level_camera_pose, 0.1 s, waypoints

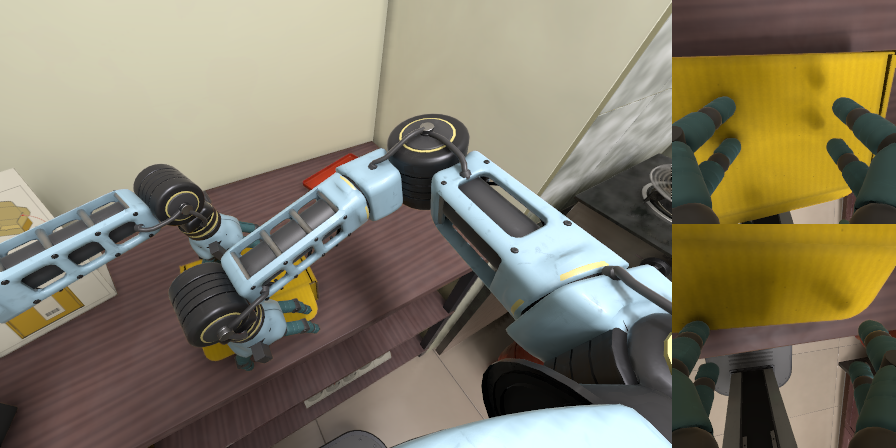R -102 499 188, 16 97 20, 88 -23 42, 111, tips 19 -63 131, 19 64 131, -19 63 131, -19 -63 131. L -194 470 339, 16 96 22, 89 -23 38, 71, tips 19 44 131, 19 -44 131, -19 -44 130, -19 44 131. Base. Camera 575, 0 74 68, 100 0 0
R475625297516597520588477542111t500500500i500500500m500500500r500500500 L452618335516596522589477538071t500500500i500500500m500500500r500500500 B500500500

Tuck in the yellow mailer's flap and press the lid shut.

R476631296518596520586475544110t499501500i500499500m500499500 L449615339516596523589476538072m500497500 B501500500
